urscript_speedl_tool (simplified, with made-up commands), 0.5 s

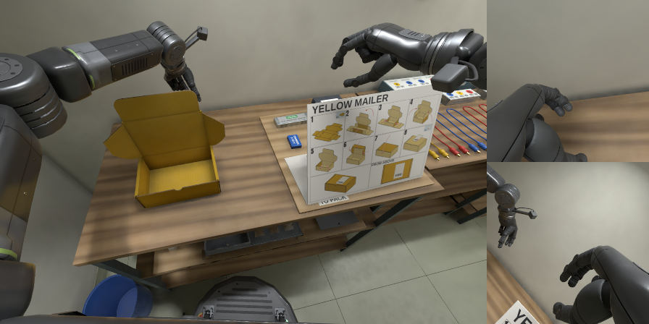R 216 221 417, -36 82 45, -50 -58 65, 30, tips 15 25 125, 24 69 125, 6 70 125, -10 40 66, -21 39 59. L -172 402 616, 29 96 3, 53 -14 -84, 64, tips 15 -7 124, 24 -86 125, 6 -87 125, -10 -40 66, -21 -39 60. Base. Head 2 50. Camera 1402, 0 79 62, 100 0 0

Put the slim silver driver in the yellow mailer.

right: speedl(in_tool([-0.002, -0.002, -0.002, 0.00, 0.01, 0.00]), a=5)
right: rq_move(175)
right: set_thumb([0.000, 0.000, 0.000])
right: set_index([0.000, 0.000, 0.000])
right: set_middle([0.000, 0.000, 0.000])
right: set_ring([0.000, 0.000, 0.000])
right: set_little([0.000, 0.000, 0.000])
left: speedl(in_tool([0.002, 0.002, 0.000, 0.00, 0.00, 0.00]), a=5)
left: rq_move(84)
left: set_thumb([0.000, 0.000, 0.000])
left: set_index([0.000, 0.000, 0.000])
left: set_middle([0.000, 0.000, 0.000])
left: set_ring([0.000, 0.000, 0.000])
left: set_little([0.000, 0.000, 0.000])
set_base([0.063, -0.172, -0.534])
set_head([0.00, 0.00])
